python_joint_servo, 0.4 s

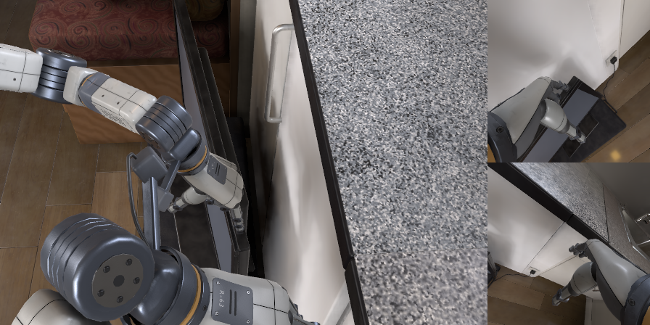R joints 86 37 -64 100 -122 94 -125, 518 -115 964, 0 0 -100, 100 0 0, 96, tips 15 -12 123, 21 106 124, 4 106 125, -13 107 122, -28 104 102. L joints 36 33 -39 102 35 -89 33, 461 148 738, -23 3 -97, -97 10 23, 70, tips 15 12 123, 21 -105 124, 5 -40 64, -9 -34 61, -19 -30 65. Torso joints 463. Camera 504 -268 1471, 2 58 -81, 100 1 3
right.servo_j([1.499, 0.647, -1.124, 1.750, -2.121, 1.632, -2.185])
right.gripper.move(0.096)
right.move_thumb(0.015, -0.012, 0.123)
right.move_index(0.021, 0.106, 0.124)
right.move_middle(0.004, 0.106, 0.125)
right.move_ring(-0.013, 0.107, 0.122)
right.move_little(-0.028, 0.104, 0.102)
left.servo_j([0.621, 0.577, -0.678, 1.780, 0.605, -1.551, 0.578])
left.gripper.move(0.070)
left.move_thumb(0.015, 0.012, 0.123)
left.move_index(0.021, -0.105, 0.124)
left.move_middle(0.005, -0.040, 0.064)
left.move_ring(-0.009, -0.034, 0.061)
left.move_little(-0.019, -0.030, 0.065)
torso.move(0.463)

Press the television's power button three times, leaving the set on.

left.servo_j([0.628, 0.578, -0.675, 1.783, 0.614, -1.567, 0.577])
left.move_index(0.021, -0.106, 0.124)
left.move_ring(-0.009, -0.037, 0.059)
left.move_little(-0.018, -0.033, 0.060)
